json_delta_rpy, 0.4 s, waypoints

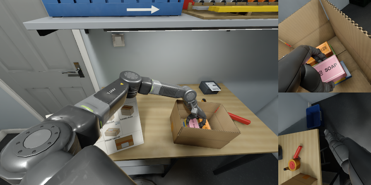R 481 -528 323, 42 82 -38, 42 -55 -72, 30, tips 55 104 74, 27 144 97, 4 153 102, -18 145 97, -40 122 85. L 521 -13 88, -19 0 -98, -47 88 9, 51, tips 15 -14 124, 24 -79 126, 6 -79 126, -11 -43 56, -22 -41 51. Base. Head 37 42. Camera 60 47 655, 59 44 -68, 60 -80 0

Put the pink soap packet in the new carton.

{"right": {"position": {"x": 0.0, "y": 0.2, "z": 0.0}, "thumb": {"thumb_x": 0.4, "thumb_y": 0.4, "thumb_z": -0.2}, "index": {"index_x": 0.0, "index_y": 0.0, "index_z": 0.1}, "ring": {"ring_x": 0.1, "ring_y": -0.7, "ring_z": 0.3}, "little": {"little_x": 0.0, "little_y": -0.7, "little_z": 0.7}}, "left": {"position": {"x": -0.1, "y": -0.1, "z": 0.3}, "grip": 0.59, "thumb": {"thumb_x": 0.7, "thumb_y": 3.2, "thumb_z": 0.1}, "index": {"index_x": 0.2, "index_y": -4.2, "index_z": -0.1}, "middle": {"middle_x": 0.0, "middle_y": -4.2, "middle_z": 0.1}, "ring": {"ring_x": -0.2, "ring_y": -0.3, "ring_z": -0.2}, "little": {"little_x": 0.4, "little_y": 0.0, "little_z": 0.0}}, "base": {"forward": 0.1, "left": -0.1, "turn_left": 0.0}, "head": {"pan": -0.1, "tilt": 0.0}}
